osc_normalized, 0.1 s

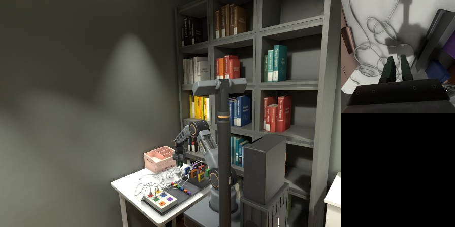R 546 -141 84, 0 1 -100, -93 -36 0, 16. Base. Camera -495 832 762, 74 -65 -18, -67 -74 -6

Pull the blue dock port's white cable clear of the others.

[0.026, -0.042, -0.041, 0.002, 0.003, 0.108, 0.66, 0.000, 0.000, 0.000]
